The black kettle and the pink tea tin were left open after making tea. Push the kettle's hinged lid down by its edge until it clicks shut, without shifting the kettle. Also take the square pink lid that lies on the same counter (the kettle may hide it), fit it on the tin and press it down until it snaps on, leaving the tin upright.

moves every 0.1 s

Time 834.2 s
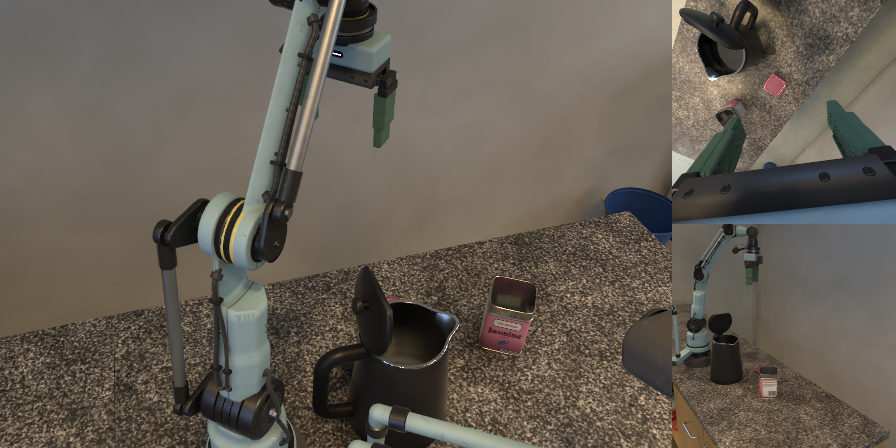C541 R502603419500600500413500549094

R500500500500500500460
R500503495500503500460
R500508488500507500460
R500515479500512500500
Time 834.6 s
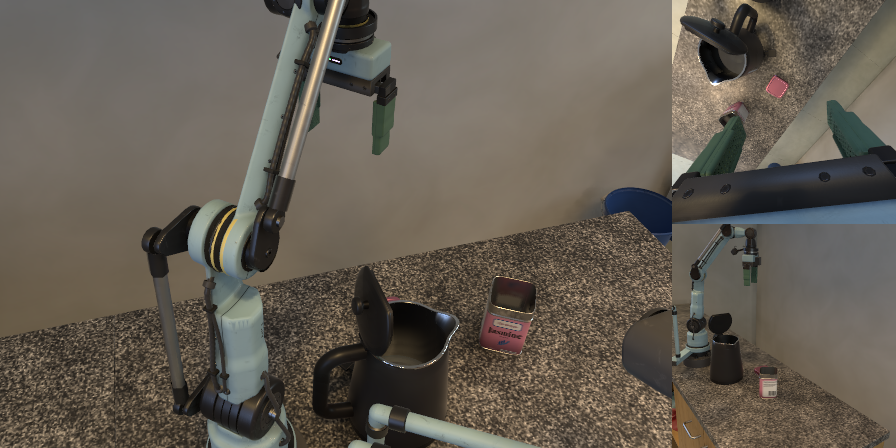C541 R502605416500600500415500553092

R500520471500516500500
R500524465500519500460
R500526463500520500500
R500526463500521500500
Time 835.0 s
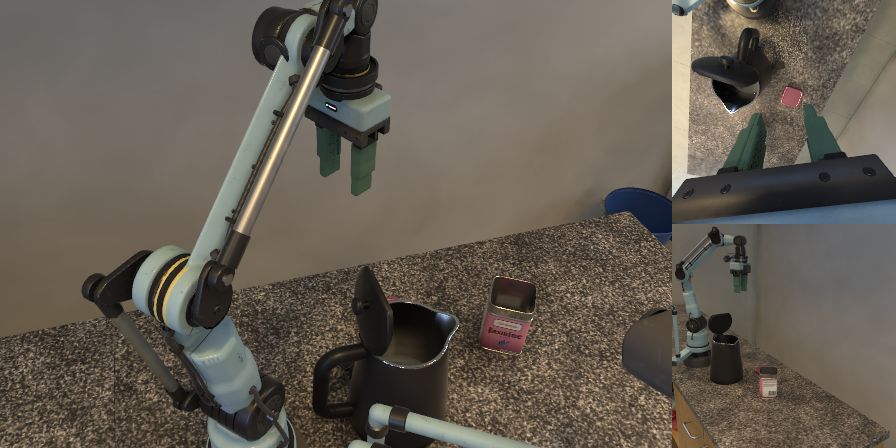C541 R502614403500600501431500572044

R500526463500521500500
R501525463499521500500
R501526463499521500500
R500525463499520500500
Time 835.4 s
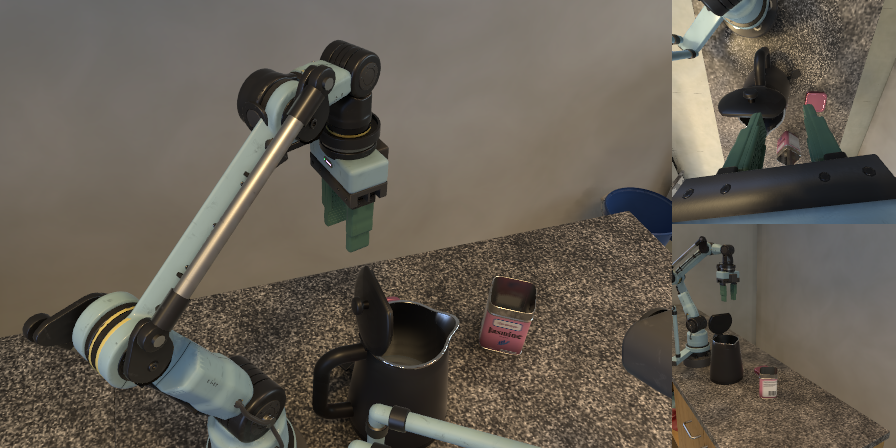C541 R502624389500600500454500589044

R500525465500519500500
R500521469500517500500
R500517476500514500500
R500510485499509500500
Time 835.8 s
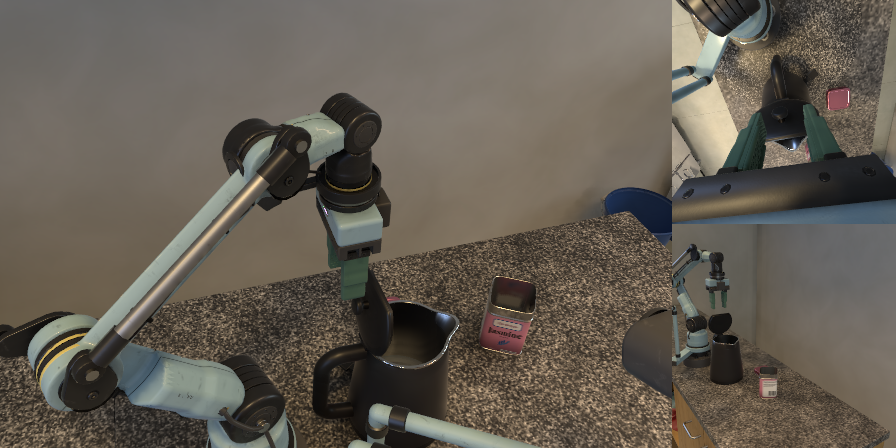C541 R502631379500600501472499596044

hold
hold
hold
R504510499500498500500
R508519499500496500500
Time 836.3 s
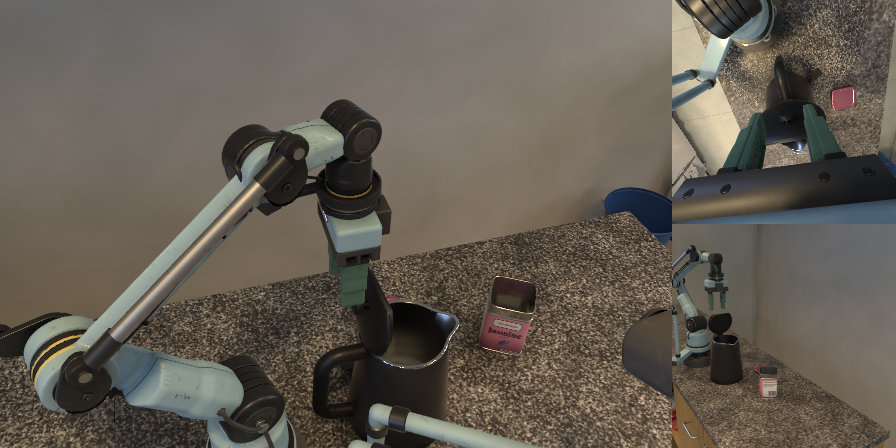C541 R502632377500600500475500597044

R516520501
R522513505500498500500
R528509508
R531510509
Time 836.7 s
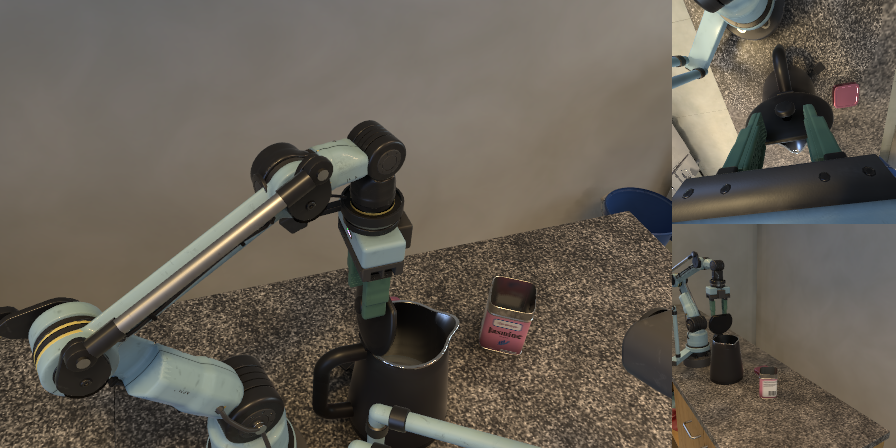C541 R508639378500600500472500596044

R533514510
R533519510
R531523510
R527526508
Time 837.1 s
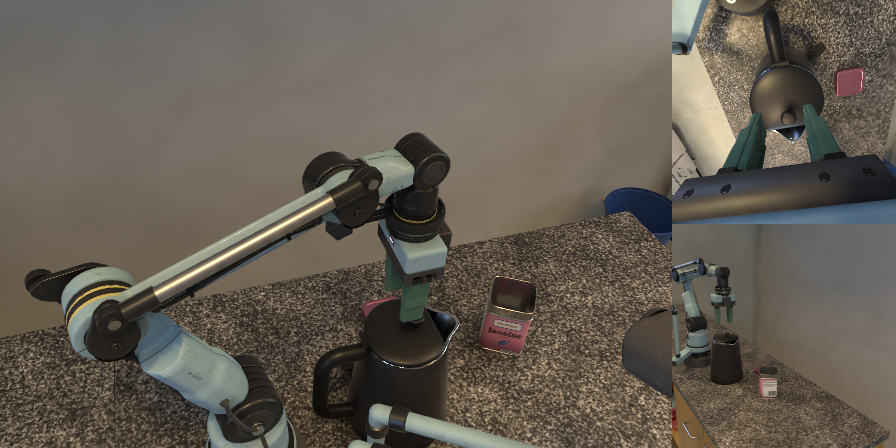C541 R522646382499600500472500596044

R521526506
R515525504
R510521503
R506518502
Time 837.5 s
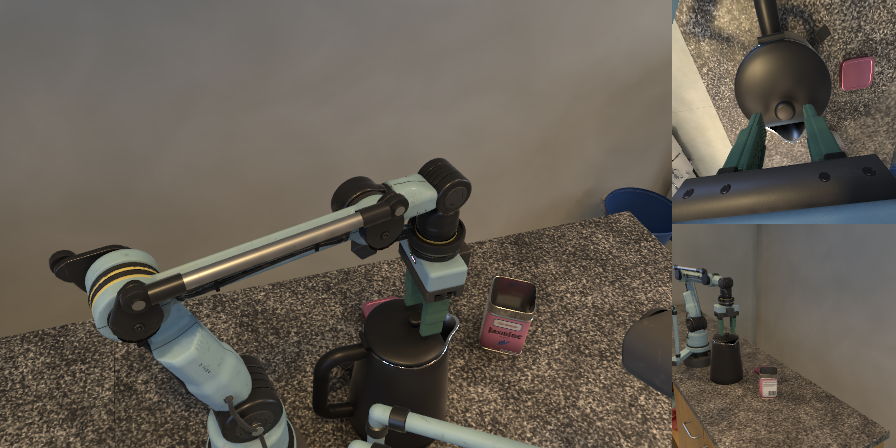C541 R529656384500600500472500596044

R504514501
R502512501
R501507500
hold
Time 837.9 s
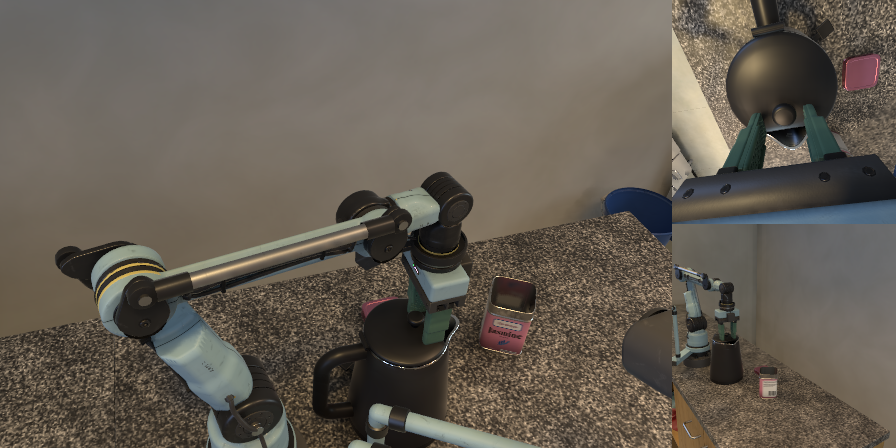C541 R530660385500600500472500596044

R500502500
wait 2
R507492502
R513482507500500500540
R515473519500500500540
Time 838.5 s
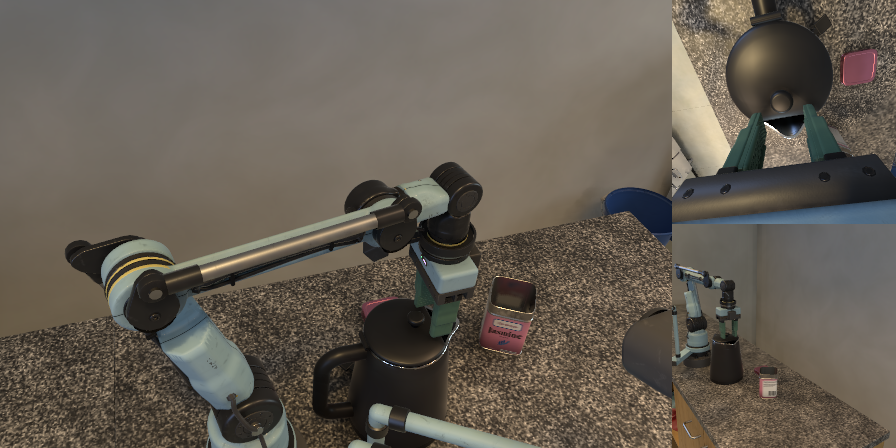C541 R533656386499600500472500596044

R510474533500500500540
R499484546500500499540
R487498553500500499540
R479511555500500500531
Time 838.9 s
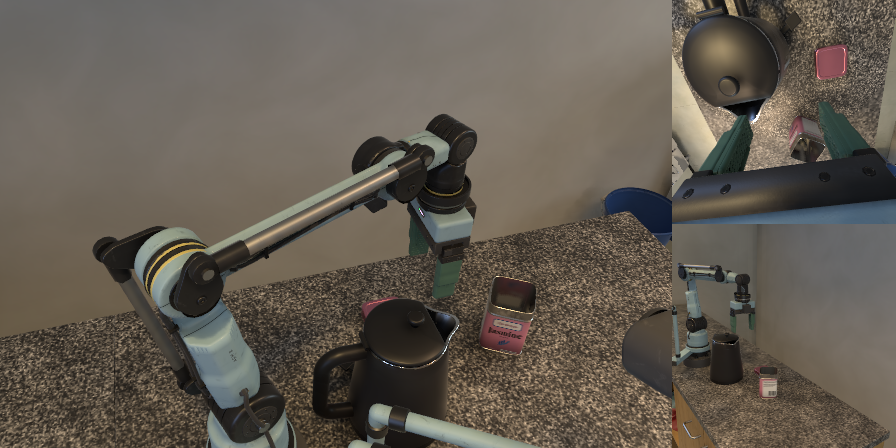C541 R531651403500600499472501596084

R478520552
R481531546501501500500
R484542540
R488551533
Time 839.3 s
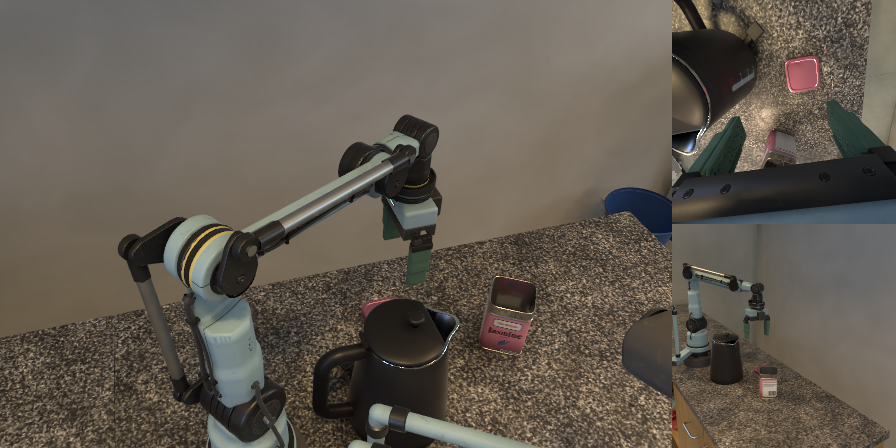C541 R524664420500600500472501596094

R491554526
R494555520
R496554515
R497545510
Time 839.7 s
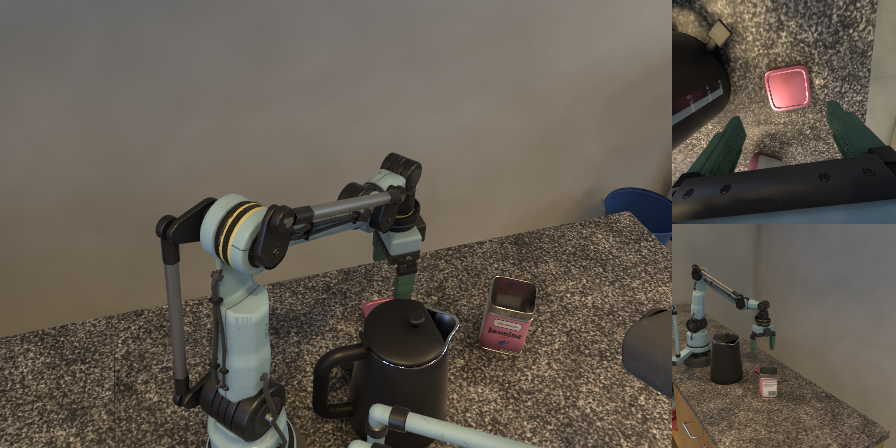C541 R522685428500600500472500596094

R498533507
R499518504
hold
hold
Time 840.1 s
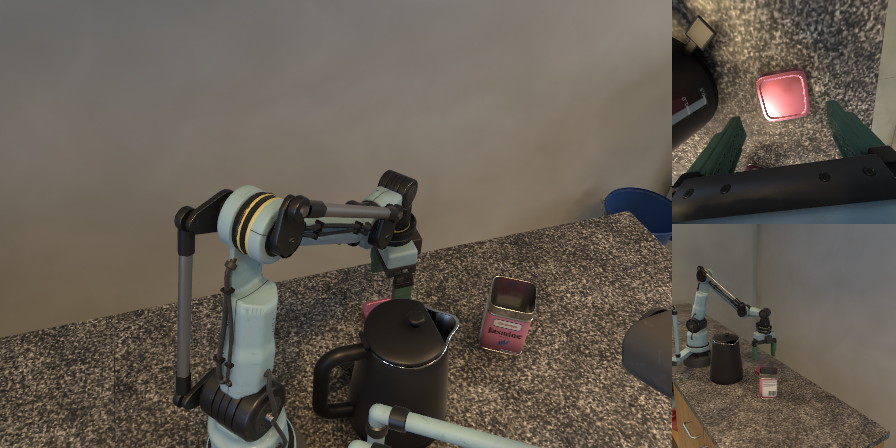C541 R522691429500600500472500596094

hold
R500509499500501500500
R500519499
R500529499500501500500
R500533500500501500500
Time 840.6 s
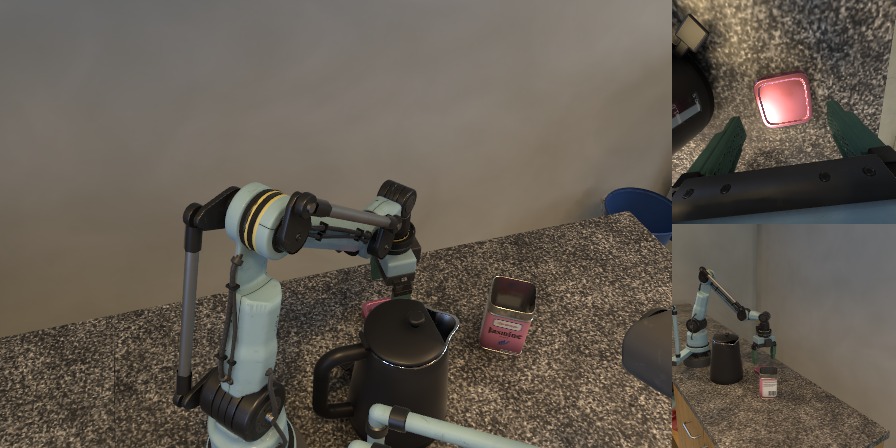C541 R522697429500600500473500596094

R500531500
R500525500
R500519500
R500516500
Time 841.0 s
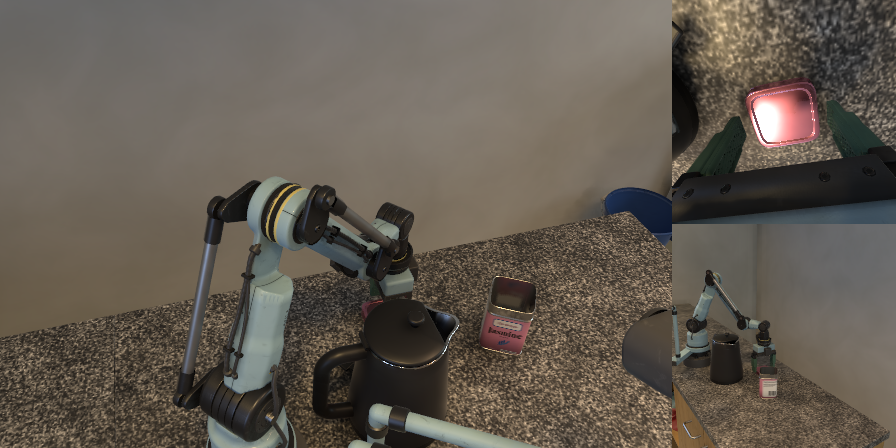C541 R522708429500600500474500597094

R500510500
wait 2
R500500500500500500460
R500500500500500500460
R500500500500500500460
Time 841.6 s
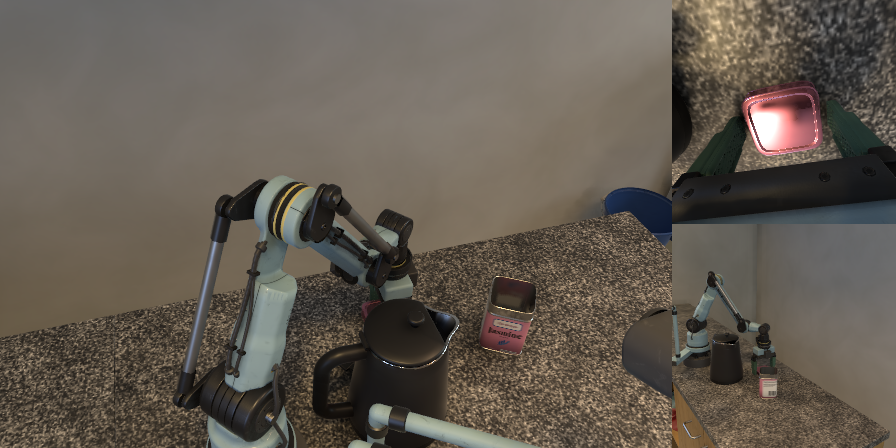C541 R522710429500600500474500597094

hold
hold
R500500500500500500460
R500500500500500500490
R500500500500500500490
R500500500500500500490
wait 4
R501488500500501500500
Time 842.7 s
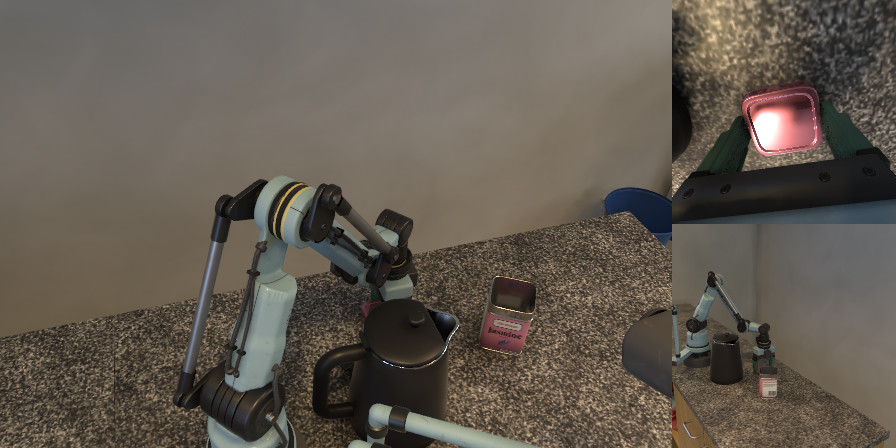C541 R522710429500600500474500597081

R503476499
R509461498499503500500
R515454497498506499500
R521449497498508498500
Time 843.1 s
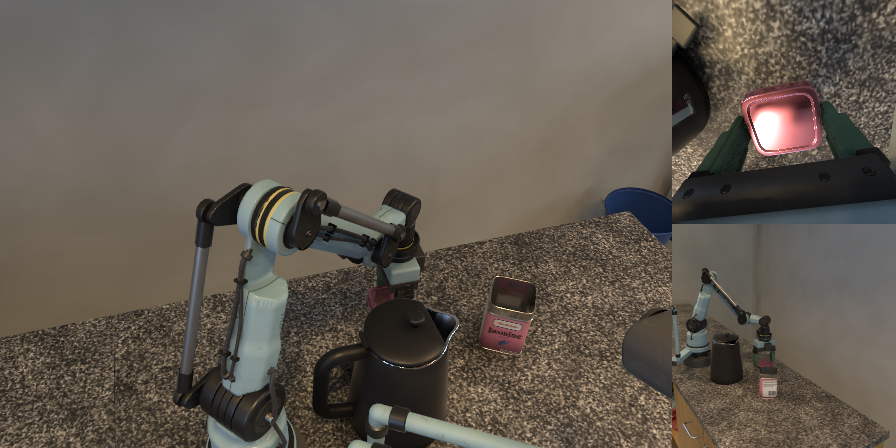C541 R524700429500600499477501597081

R524448496498509497500
R529449495497510497500
R534453494497512497500
R542460493496514496500
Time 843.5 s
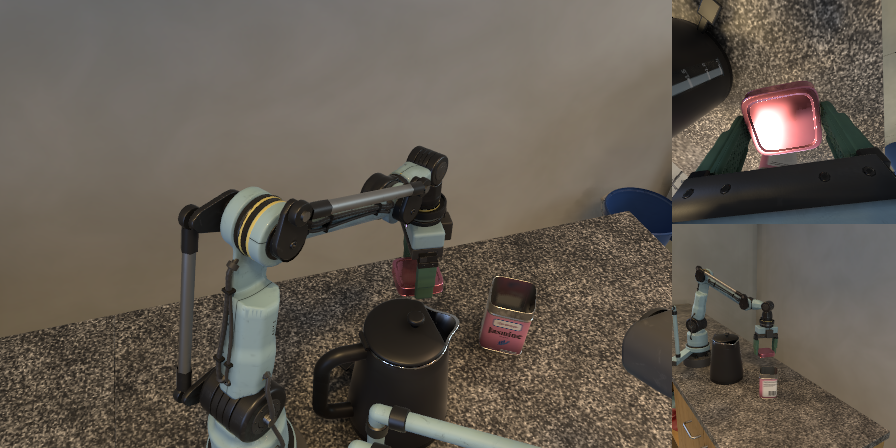C541 R535678427503600495491505599081

R548467491496516495500
R553476490495517495500
R556482490495518495500
R556489490495517495500
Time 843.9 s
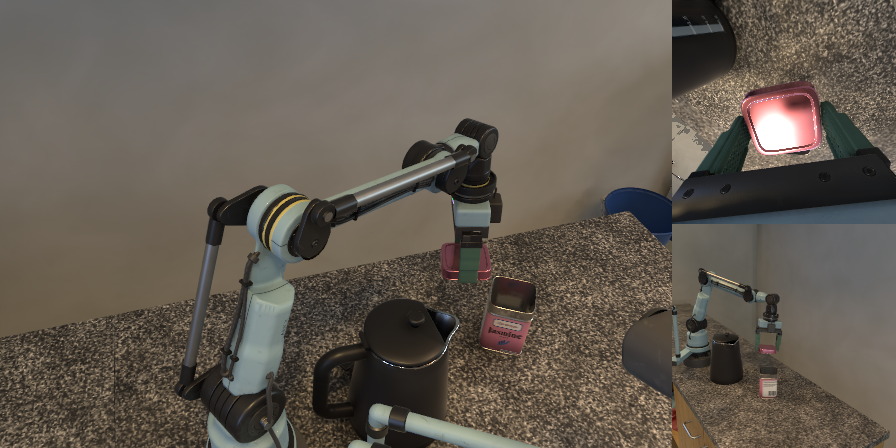C541 R554668423507599488513511599081

R554493490496516495500
R544497492497513496500
R533498494497510497500
R517499497
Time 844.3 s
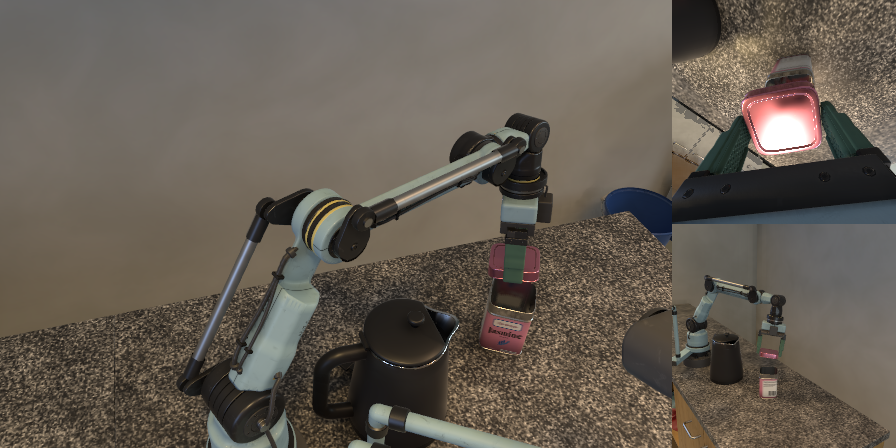C541 R571666420508598482531515594081

R507500499499502499500
hold
hold
R500500500
R500504500
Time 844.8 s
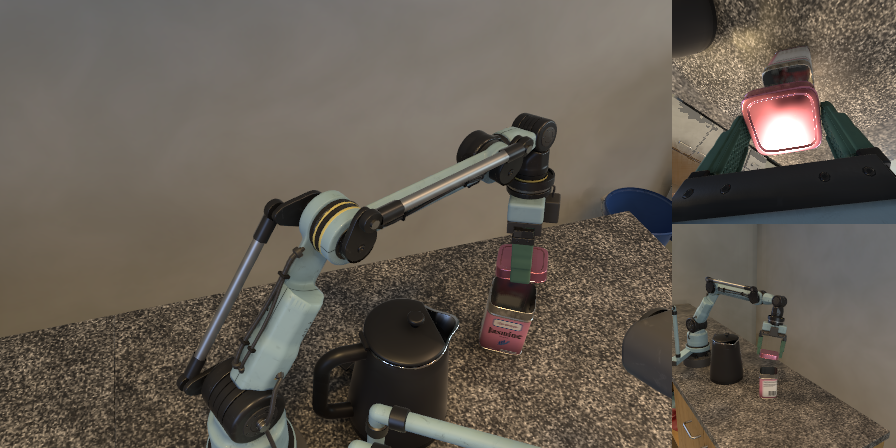C541 R573666420509598481533515593081

R500511501
R500519501
R499524502501499500500
R499524502
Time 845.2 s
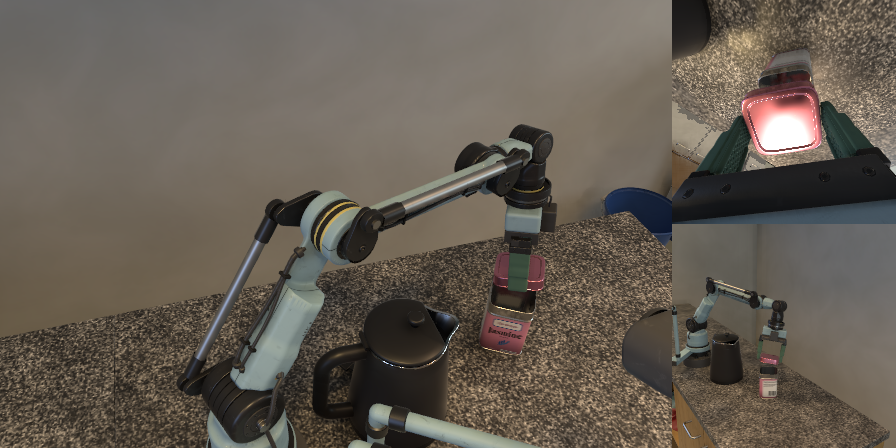C541 R573672420509598481532515593081

R499522502500499500500
R500518501
R500515501
R500510500
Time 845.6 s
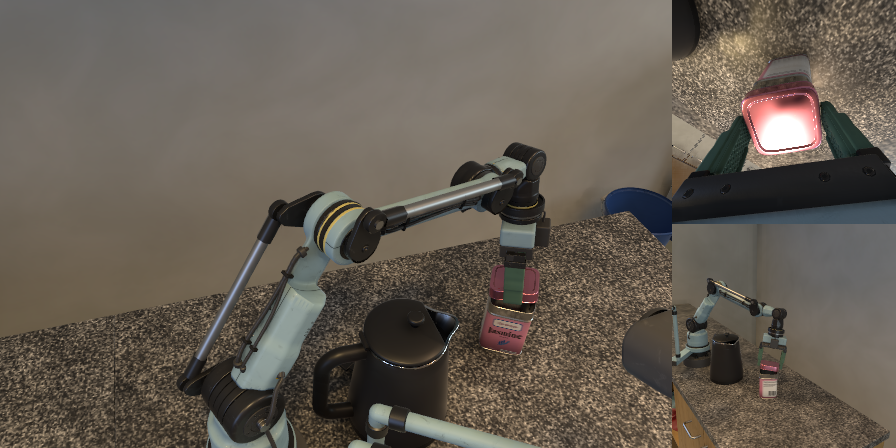C541 R573679421509598481532515594081

R501506498
R502503496
R503502494
R502501495
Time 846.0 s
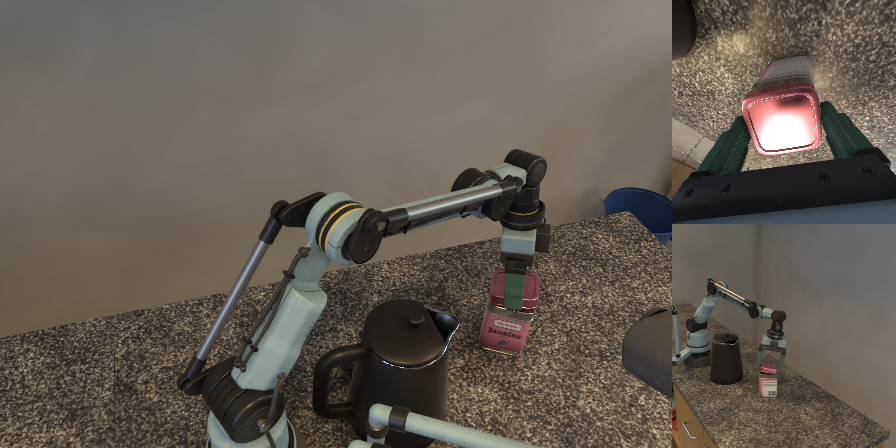C541 R573681420509598482532515594081

R502500496501500500500
R501501497503500501500
R501503498506500503500
R500505500508500505500
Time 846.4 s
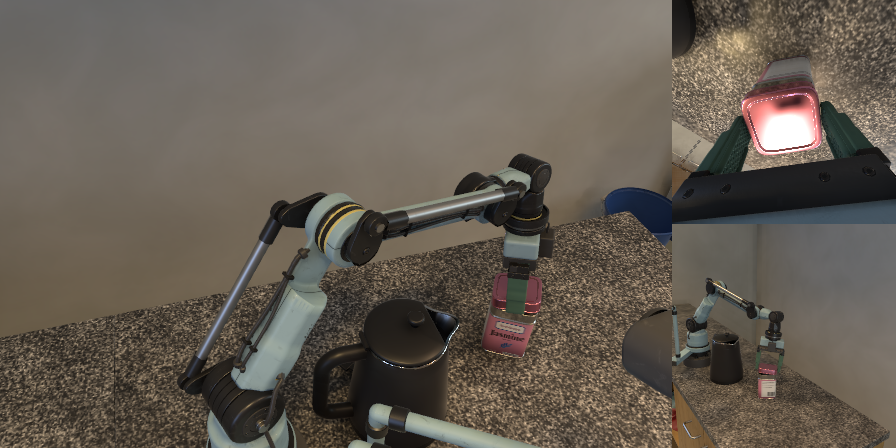C541 R574682418508599485531512594081

R500506501510500505500
R499507502509500505500
R499506502509500504500
R499504503506500503500
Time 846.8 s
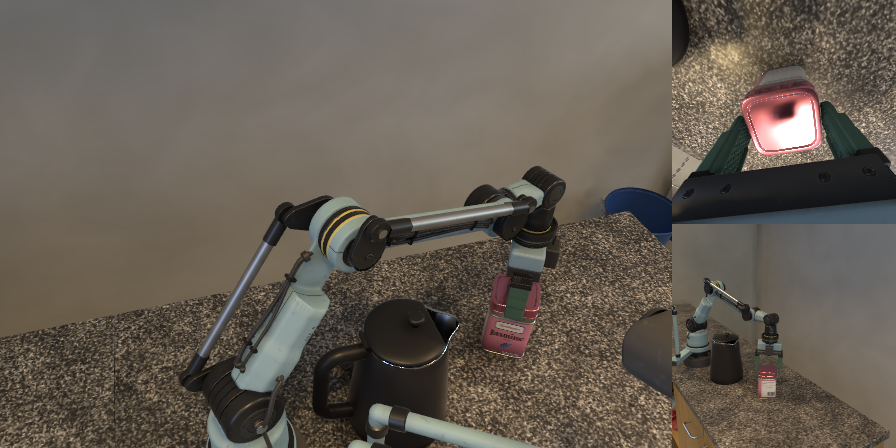C541 R574684419501600497531502595081

hold
R500501501501500501500
hold
hold
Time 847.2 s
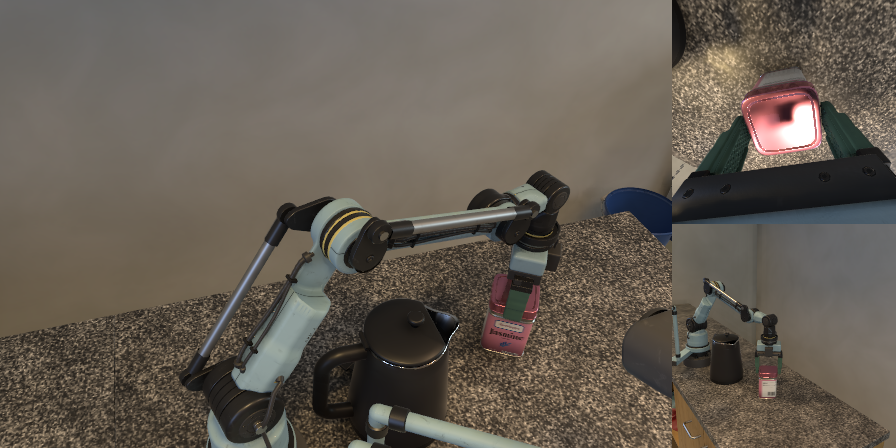C541 R574685419500600500531500595081

R499503500
R499505500
R499506500
R500505500
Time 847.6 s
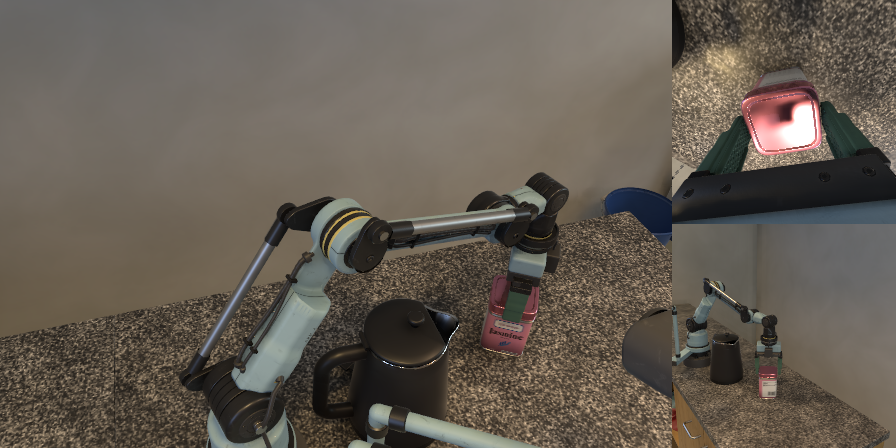C541 R573685419500600500531500595081

R500507500
R500508500
hold
hold
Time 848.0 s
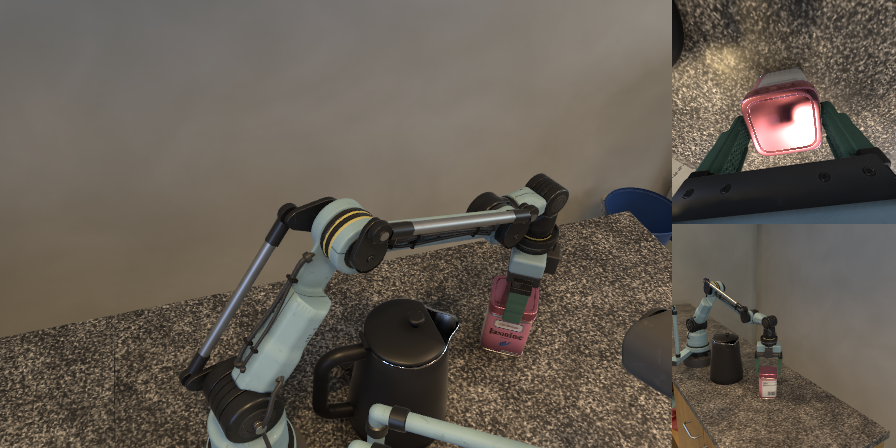C541 R573686419500600500531500595081

hold
R500503500
R500500500500500500513
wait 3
R500497500
